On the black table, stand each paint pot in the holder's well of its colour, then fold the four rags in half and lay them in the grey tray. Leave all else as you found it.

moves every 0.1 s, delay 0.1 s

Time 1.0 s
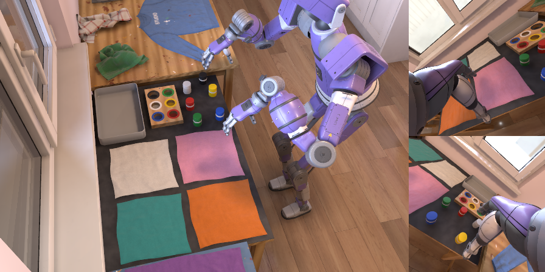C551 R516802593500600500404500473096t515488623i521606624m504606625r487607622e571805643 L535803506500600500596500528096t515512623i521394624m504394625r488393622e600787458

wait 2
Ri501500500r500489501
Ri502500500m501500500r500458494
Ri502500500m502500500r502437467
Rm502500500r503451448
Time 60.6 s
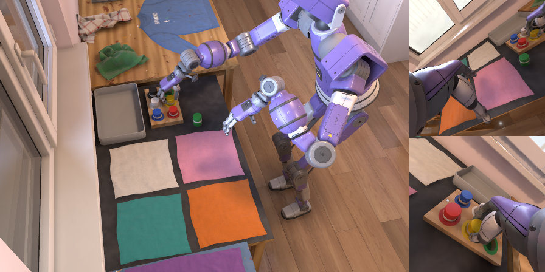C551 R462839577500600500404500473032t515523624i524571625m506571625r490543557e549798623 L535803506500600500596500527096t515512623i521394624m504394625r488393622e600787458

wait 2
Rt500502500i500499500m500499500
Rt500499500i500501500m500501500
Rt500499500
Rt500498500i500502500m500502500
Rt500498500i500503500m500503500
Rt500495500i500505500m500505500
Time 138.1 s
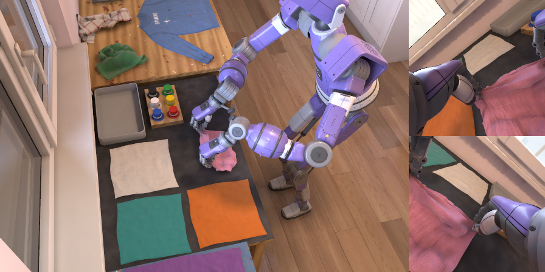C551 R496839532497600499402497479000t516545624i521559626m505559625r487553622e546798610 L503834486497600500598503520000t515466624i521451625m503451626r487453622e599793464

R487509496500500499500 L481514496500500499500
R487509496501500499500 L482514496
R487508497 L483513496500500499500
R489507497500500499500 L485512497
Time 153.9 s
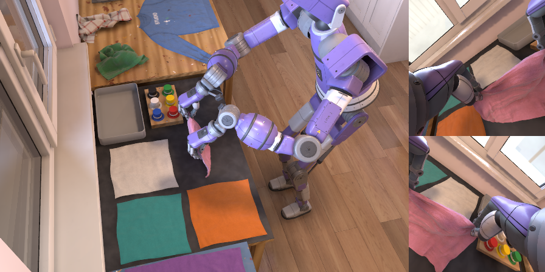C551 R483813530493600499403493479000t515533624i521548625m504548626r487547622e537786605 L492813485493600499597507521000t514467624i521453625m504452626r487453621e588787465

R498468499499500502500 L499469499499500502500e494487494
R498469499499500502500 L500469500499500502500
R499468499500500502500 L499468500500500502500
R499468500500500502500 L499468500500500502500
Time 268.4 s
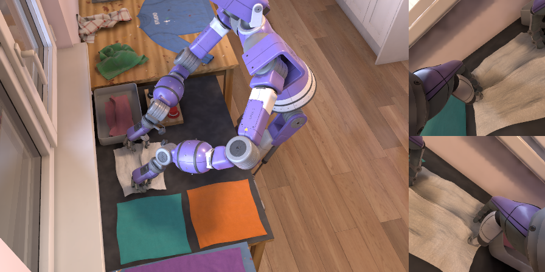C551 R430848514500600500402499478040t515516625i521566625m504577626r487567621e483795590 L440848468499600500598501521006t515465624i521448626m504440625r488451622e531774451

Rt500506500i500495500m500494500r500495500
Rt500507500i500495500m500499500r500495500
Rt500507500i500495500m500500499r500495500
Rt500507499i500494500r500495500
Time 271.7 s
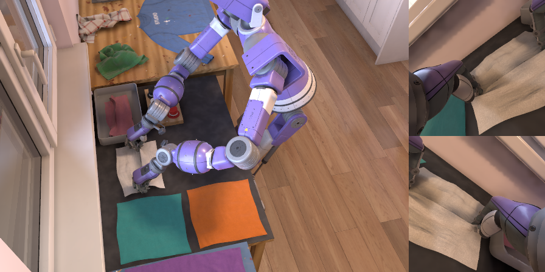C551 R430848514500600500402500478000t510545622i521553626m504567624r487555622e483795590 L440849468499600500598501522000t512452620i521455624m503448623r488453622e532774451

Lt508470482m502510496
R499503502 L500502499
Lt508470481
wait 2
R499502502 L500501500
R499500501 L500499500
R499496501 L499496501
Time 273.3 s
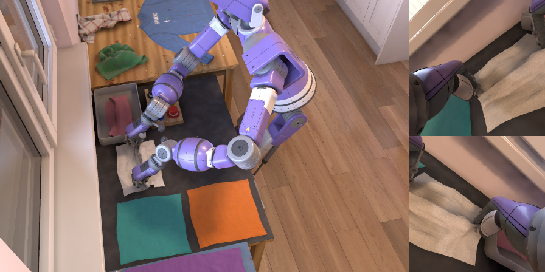C551 R430843514500600501402500478000t510545622i521553626m504567624r487555622e481794590 L440843468499600500598501522000t512450620i521456624m503447624r488453622e532771450

Lt506480488i499513493m501508497
Lt505483490i499510495m501506497r500496500
L500499500t503496497i502499500m501499500r499492500
L500497501t503516502i503484504m500489501r500486501
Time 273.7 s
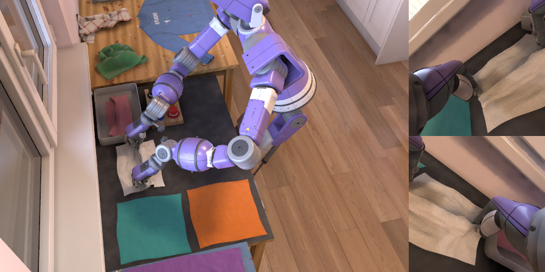C551 R430843514500600501402500478000t510545622i521553626m504567624r487555622e481794590 L440843468499600500598501522000t510450619i519455624m503445625r487447622e533771450

L500495501t502527503i503475503m499486501r500485500
L500494502t501527504i503477504m499488501
L500495501500500499500t500515502i501487501m501491501r500492499
L499497501t501505501i500496499m501496500
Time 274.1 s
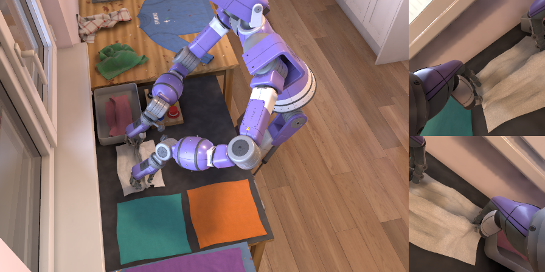C551 R430843514500600501402500478000t510545622i521553626m504567624r487555622e481794590 L441841468499600500598501522029t512475622i523431628m502432626r487433622e533771449

Lm501498500r500497500
L500500501t502500501
hold
L500500501i499500500
L500500501
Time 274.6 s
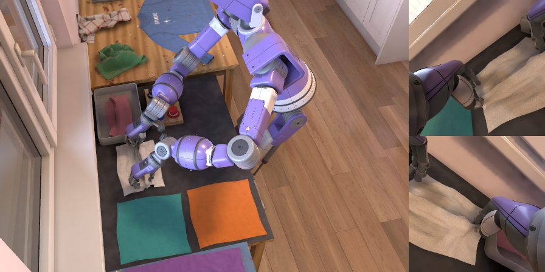C551 R430843514500600501402500478000t510545622i521553626m504567624r487555622e481794590 L440841469500600500598500522033t514477624i522429626m503429626r487429622e532771449

Li499500499m501501499
L500500501
Lt501500501
L500500501
L500501501
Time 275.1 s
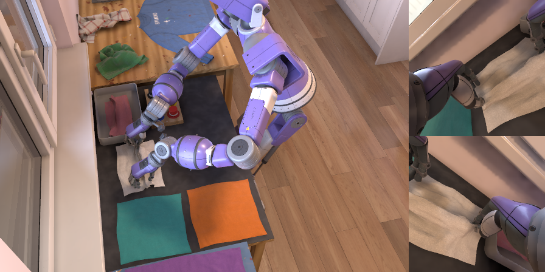C551 R430843514500600501402500478000t510545622i521553626m504567624r487555622e481794590 L440841469500600500598500522033t515477625i521429625m504430625r487429622e532771449

L500502501
L500503500
L500505500
L500507500
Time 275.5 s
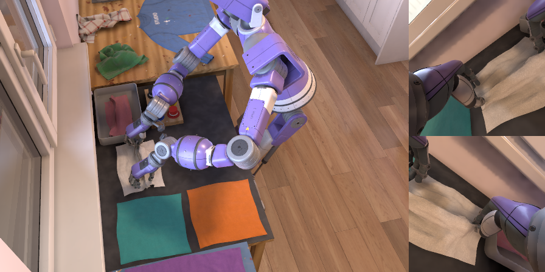C551 R430843514500600501402500478000t510545622i521553626m504567624r487555622e481794590 L440842469500600500598500522033t515477625i521429625m504430625r487429622e532771450

L500509500
L500509500
L500508500
L500507500
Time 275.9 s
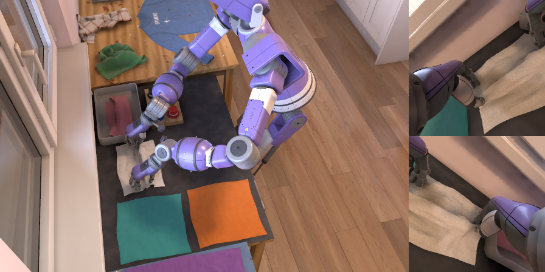C551 R430843514500600501402500478000t510545622i521553626m504567624r487555622e481794590 L440845469500600500598500522033t515477625i521429625m504430625r487429622e532773451

L500506500
hold
L500501500
hold
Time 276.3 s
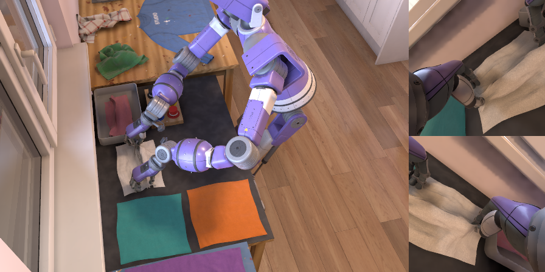C551 R430843514500600501402500478000t510545622i521553626m504567624r487555622e481794590 L440847469500600500598500522033t515477625i521429625m504430625r487429622e531774451

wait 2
L500501500
hold
L500502500
L500502500
L500503500
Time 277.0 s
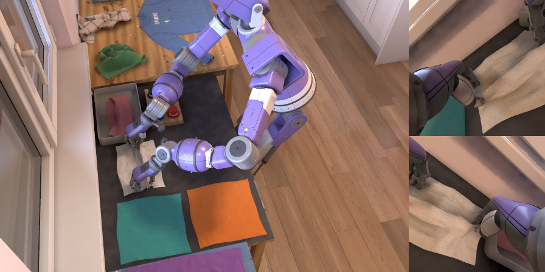C551 R430843514500600501402500478000t510545622i521553626m504567624r487555622e481794590 L440848469500600500598500522033t515477625i521429625m504430625r487429622e531774451

hold
L500503500
hold
Lt500499499
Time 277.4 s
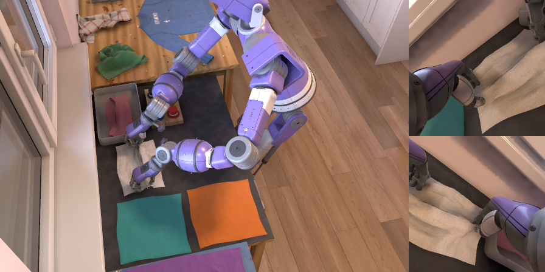C551 R430843514500600501402500478000t510545622i521553626m504567624r487555622e481794590 L440848469500600500598500522033t515478624i521429625m504430625r487429622e531774451

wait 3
Lt500498500r500503500
L500502500t500494499i500503499m500502499r500505500
L500502500501500499500t501489498i500506499m500503499r500505500
Lt501488498i500506499
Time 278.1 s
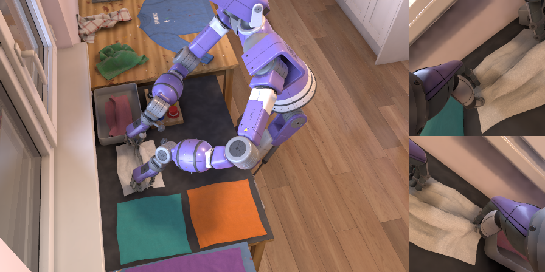C551 R430843514500600501402500478000t510545622i521553626m504567624r487555622e481794590 L441849469501600500598499522028t515475624i521432624m504432624r487433622e531774451

L499502500m500502500
Lt500498500r500502500
L500502500t499502501i500500501m500501501r500503500
Lt499504501
Lm500501501r500502500
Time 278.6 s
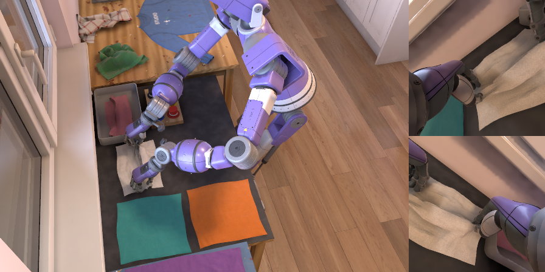C551 R430843514500600501402500478000t510545622i521553626m504567624r487555622e481794590 L440849469501600500598499522019t516469623i521436625m504434625r487437622e531774452

Lr500502500
L501503500500500499500t500502501
hold
Lt501489497i500505498m500504499
L501503500t502474490i499514495m500509497r500501500
L500502500t505462481i499521491m500513495
L500502499t504472484i499517493m500512496r500502500
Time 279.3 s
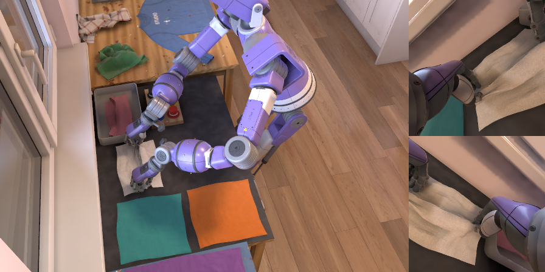C551 R430843514500600501402500478000t510545622i521553626m504567624r487555622e481794590 L440849469501600500598499522005t516459620i521442623m504437624r487439622e531774452

L499502499r500502500
Lt503478487i499519492m501509497r500503500
L499503498t504477488i500520492m501510497r500503500
L499502498r500503500
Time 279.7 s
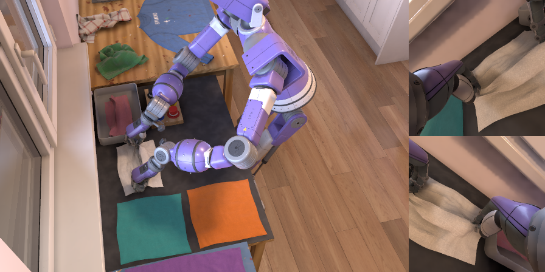C551 R430843514500600501402500478000t510545622i521553626m504567624r487555622e481794590 L439849469501600501598499521000t516450617i518443623m504442623r487442621e530775452

Lt504478487i502521491m501511496r500503500
L500503498t504477486i502522490m501512495r500503500
Li502523490r500503500
Lt504476485m500512494
L500503499i500523489m500513494r500502500
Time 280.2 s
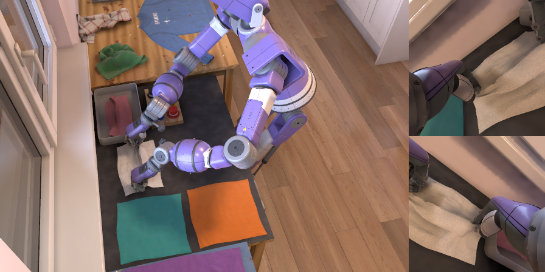C551 R430843514500600501402500478000t510545622i521553626m504567624r487555622e481794590 L439849469501600501598499522000t517450618i519444624m505444624r487447622e530775452

Lt504475485
L500502499i500523489
L501502499r500501500
Lt504476485
Li498524488m501511495
hold
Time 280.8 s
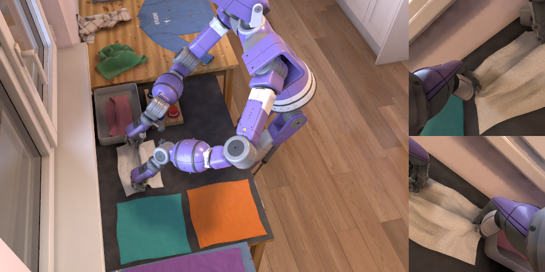C551 R430843514500600501402500478000t510545622i521553626m504567624r487555622e481794590 L439849469501600501598499522000t516448618i521444625m503446624r487450621e530774452

hold
Lt504476484m502511494r500501500
Li498525488
L501501499
L501499499
L501497499t504475484
L501493499
L501491500499499501500
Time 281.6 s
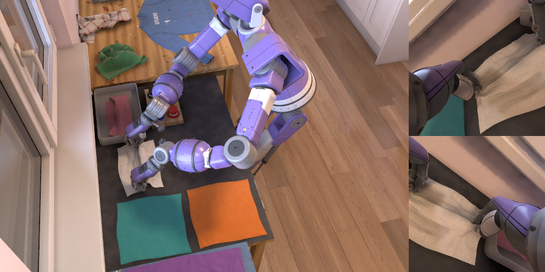C551 R430843514500600501402500478000t510545622i521553626m504567624r487555622e481794590 L439848469502600501598498522000t516448618i522444625m503447624r487450621e530774452

L501491500m502511495
L501492501i497526487r500501500
L501492500
L501494500m501510494
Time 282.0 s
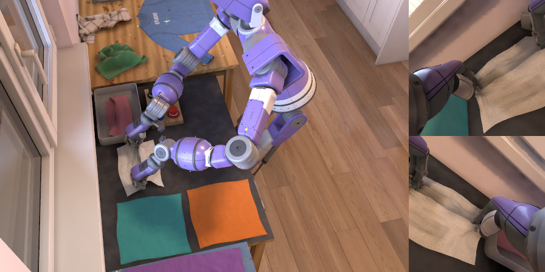C551 R430843514500600501402500478000t510545622i521553626m504567624r487555622e481794590 L440844469501600500597499522000t517447619i522444626m504449624r487451621e531773451

L501496500t503475484
hold
hold
Lt503475483m500511494
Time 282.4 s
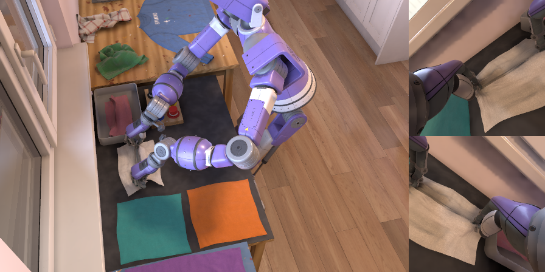C551 R430843514500600501402500478000t510545622i521553626m504567624r487555622e481794590 L440843469501600500597499522000t517447619i523443626m505449624r487451621e532772450

hold
R500499500
R500497500 L500497500500500501500
R500493500 L500493500
R500487500 L500488500
R500482500500500501500 L500482501
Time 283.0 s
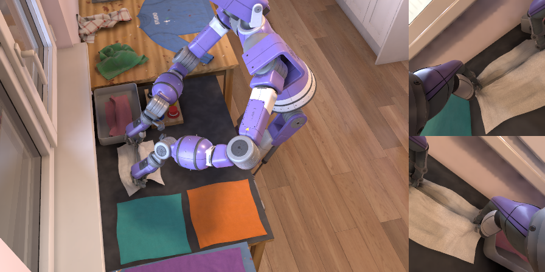C551 R430841514500600501402500478000t510545622i521553626m504567624r487555622e481794590 L440841469500600500597500522000t517447619i523443626m504449624r487451621e532772450

R500476500 L500475500500501501500
R500472500500500501500 L500472500
R500468500499500501500 L500469500500501502500
R500468501 L500469501
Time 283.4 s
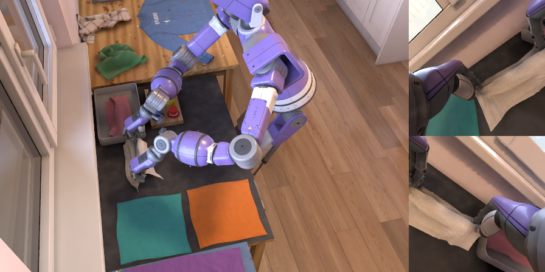C551 R430831514498600500402499478000t510545622i521553626m504567624r487555622e479792591 L440831469499600500598501522000t517447619i523443626m504449624r487451621e533768448

R500468503500501501500 L500468503
R499469505e490489504 L499469507500500501500e499487496
R498470510500500502500 L498470511500500502500
R497473516 L497473516499500502500
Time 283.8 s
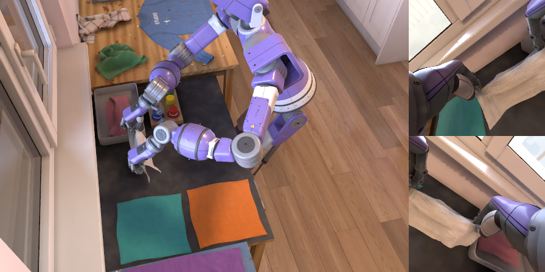C551 R430816516496600500402496479000t510545622i521553626m504567624r487555622e475787593 L439816471496600499598504521000t517447619i523443626m504449624r487451621e534762446

R496477522499500502500 L496477522
R495481525 L495481526500500501500
R494485528500500501500 L494484529500500502500
R493488530500500501500 L494488530
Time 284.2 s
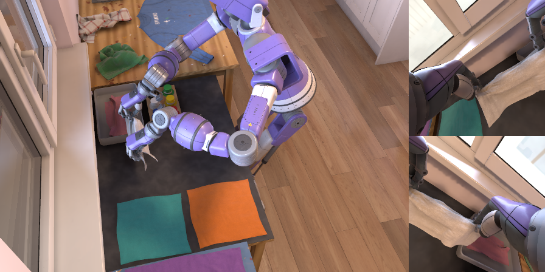C551 R428808526494600499402494479000t510545622i521553626m504567624r487555622e473787601 L437808482494600499598506521000t517447619i523443626m504449624r487451621e529762447

R493492530 L493492530500500501500
R493495531500500501500e498499528 L492495531500500501500
R492498531e499499529 L492498531
R492500531 L493500531
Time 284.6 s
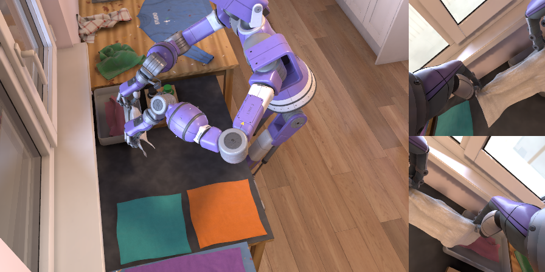C551 R425805539492600498403492479000t510545622i521553626m504567624r487555622e472787613 L434805494492600499597508521000t517447619i523443626m504449624r487451621e521764452

R492501531 L493501531
R492500532 L492500531500500501500e479504515
R492501532500500501500 L492500532e478503516
R492501532 L492500532e478504518
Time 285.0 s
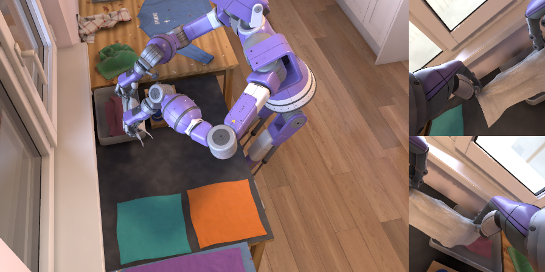C551 R422806550492600498403492479000t510545622i521553626m504567624r487555622e473787621 L432806505492600499597508521000t517447619i523443626m504449624r487451621e515766457

R492501531 L492501532500500501500e479505520
R491499532 L492500531
R492500531 L493501531
R492501531 L492501531
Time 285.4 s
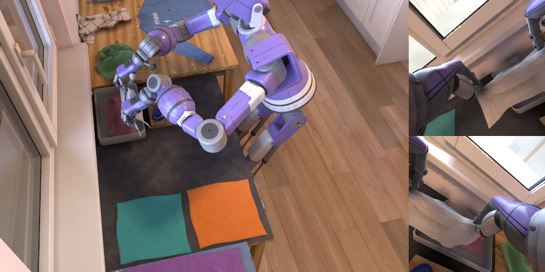C551 R419806564492600498403491479000t510545622i521553626m504567624r487555622e476787635 L428806520491600499597509521000t517447619i523443626m504449624r487451621e504768467

R492501531500500501500 L492500532499500501500
R492501531 L492500532
R493501531e509493527 L493500531e483500523
R493500529 L493500528
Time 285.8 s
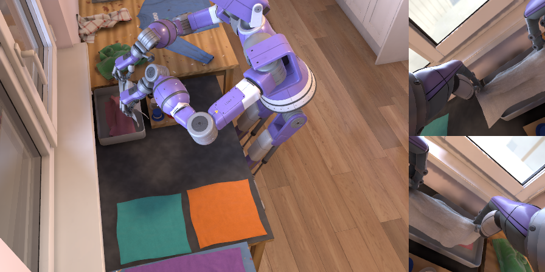C551 R415806577491600498403491479000t510545622i521553626m504567624r487555622e480785645 L425806533490599498597510521000t517447619i523443626m504449624r487451621e497770477

R494500525 L494500524
R495500520499500501500 L495501520
R497500513 L497500513
R498500507 L498500507500500501500
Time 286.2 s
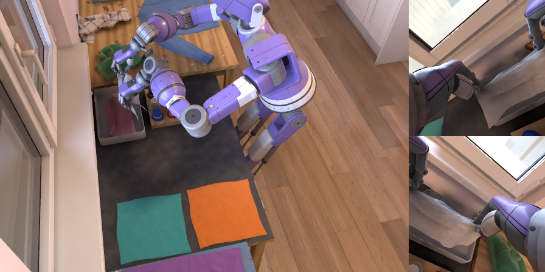C551 R413806585490599497403489479000t510545622i521553626m504567624r487555622e483783652 L423806541490599498597510521000t517447619i523443626m504449624r487451621e493770484

R499500503 L499500503
hold
R500500500
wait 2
R500501499 L500502499
R499503499 L500503499
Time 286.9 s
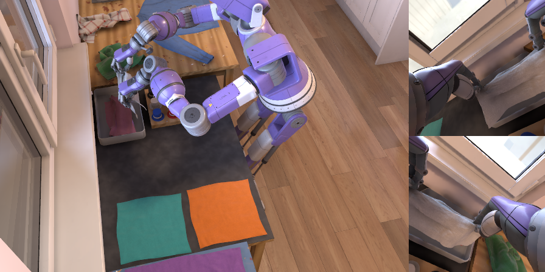C551 R413806586490599497403489479000t510545622i521553626m504567624r487555622e483783653 L423806542489599498597511521000t517447619i523443626m504449624r487451621e493770484

R499507499501500499500 L499506499500500499500
R498510500 L498509499
R497513499500500498500 L497513499501500498500
R497515499 L497515499
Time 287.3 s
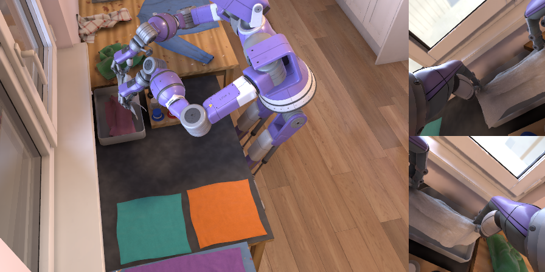C551 R413809586491600498403490479000t510545622i521553626m504567624r487555622e483783652 L423808542490599498597510521000t517447619i523443626m504449624r487451621e493771484

R497516498500500498500 L497517499501500498500
R497517498501500498500 L496518499500500498500
R496517498501500498500 L495517498500500498500e500502502
R495518498501500498500 L495517498501500498500
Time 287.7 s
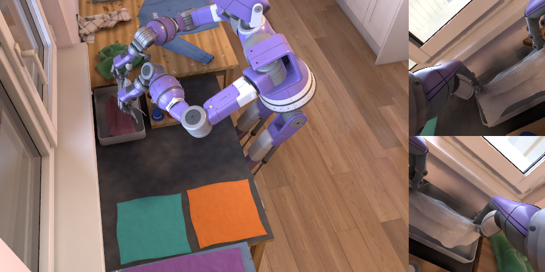C551 R412815585493600498403493478000t510545622i521553626m504567624r487555622e483785650 L421815541493600499597507521000t517447619i523443626m504449624r487451621e494774486

R494517498501500497500 L494516498501500497500
R493516498501500496500 L493516498501500496500
R491515498501500496500 L491515498501500496500
R490515498501501495500 L490515497501500495500
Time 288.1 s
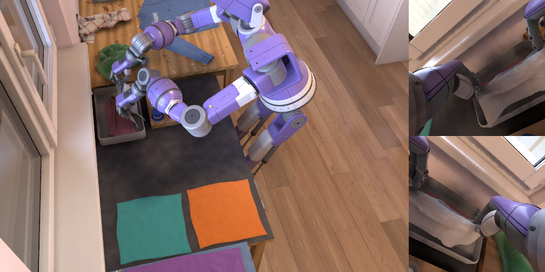C551 R409823585499600500402499478000t510545622i521553626m504567624r487555622e482787646 L418823540498600500598502521000t517447619i523443626m504449624r487451621e493775488

R490515498501500495500 L490515498501500495500
R489514498501500495500 L489515497501500495500
R489514497501500495500 L489514498502500495500
R488513497501500494500 L488513497501500494500
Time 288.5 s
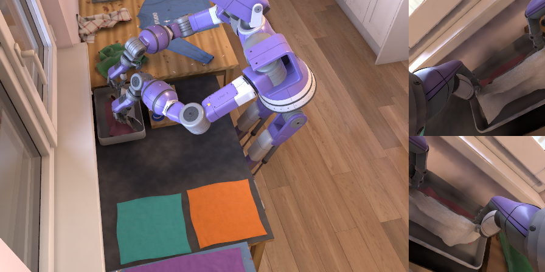C551 R405828584505600501402505479000t510546622i521553626m504567624r487555622e480788642 L415828540505600501598495521000t517447619i523443626m504449624r487451621e492776491

R488513498501500495500 L488512497501500495500
R488513497501500495500 L488512497501500495500
R490511498501500496500 L490511498501500496500
R492508498501500497500 L491509499501500497500
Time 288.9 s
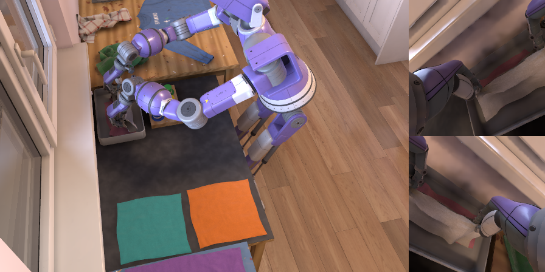C551 R401834583513599503403513479000t510546622i521553626m504567624r487555622e476787635 L411834538513599503597487521000t517447619i523443626m504449624r487451621e490775497

R495505499501500498500 L494505499500500498500
R497503499 L496503499500500499500
R498501499
hold
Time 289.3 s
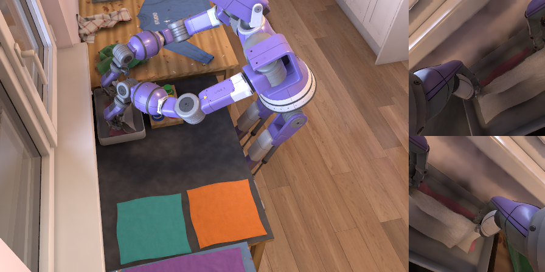C551 R399836582517599504404517479000t510546622i521553626m504567624r487555622e474786631 L408836538516599503596483521000t517447619i523443626m504449624r487451621e488775502

L500500500500500500500
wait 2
R499500500 L499499499
R497500500 L497500499500500501500
R494500499500500501500 L494500499
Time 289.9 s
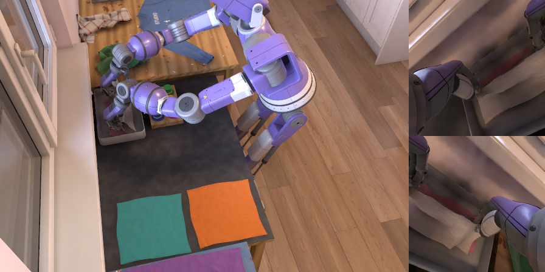C551 R398836582516599504404517479000t510546622i521553626m504567624r487555622e474786631 L408836538516599504596483521000t517447619i523443626m504449624r487451621e488775502

R493501498499500502500 L493500499499500502500
R492501498499500503500 L491499498499500503500
R491500498499500503500 L491500498499500503500
R490500498500500503500 L491500498500500503500
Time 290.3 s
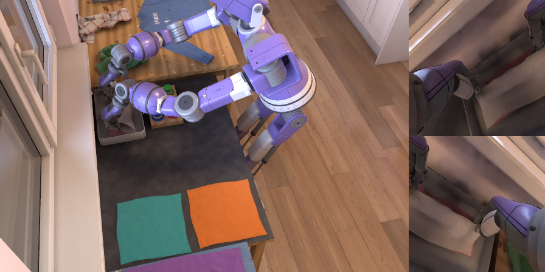C551 R395837582514599503403514479000t510546622i521553626m504567624r487555622e473785629 L405836537514599503597486521000t517447619i523443626m504449624r487451621e487774504

R491500498500500502500 L492500498500500503500
R494500498500500502500 L493501498
R496500499 L495500499
L498500500499500501500
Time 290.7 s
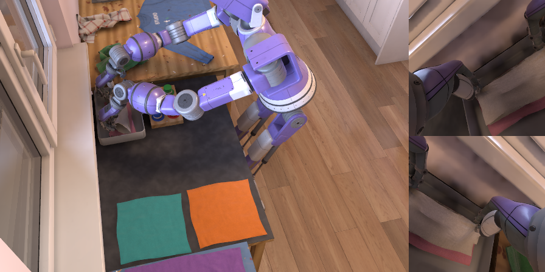C551 R392837581511599503403511479000t509546622i521553626m504567624r487555622e472785627 L401836537510599503597489521000t517447619i523443626m504449624r487451621e487774506

R499500500
L500501500500500500500
hold
L500500500
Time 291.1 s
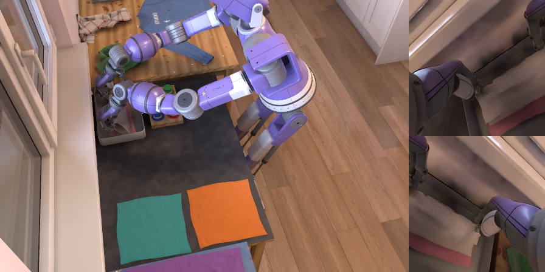C551 R391837581511599503403511479000t509546622i521553626m504567624r487555622e472785627 L401837536510600502597490521000t517447619i523443626m504449624r487451621e487774506

hold
hold
R501498500 L501498500
R502496501499500501500 L502496501
R504492501 L504492501500500501500
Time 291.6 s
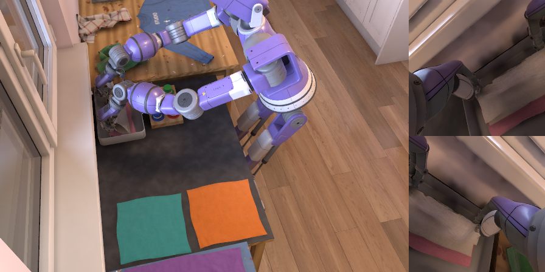C551 R391836581510599503403511479000t509546622i521553626m504567624r487555622e473785627 L401836536510599502597490521000t517447619i523443626m504449624r487451621e487773506

R506489502500500502500 L506489501499500502500e502497486
R508484502500500502500e502497514 L509485501499500502500
R510482502499500502500 L510482502500500502500
R510480503499500502500 L510480502500500502500
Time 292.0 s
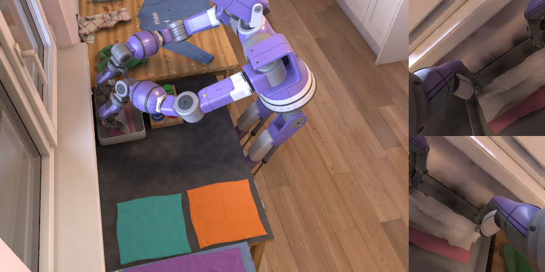C551 R394831581507600502403508479000t509546621i521553626m504567624r487555622e474784633 L404831537507600501597493521000t517447619i523443626m504449624r487451621e488773499

R510479503499500502500 L510478502499500503500
R510479502500500502500 L510478502
R510479502500500502500 L510479502500500502500
R509478502499500502500 L510479502500500502500
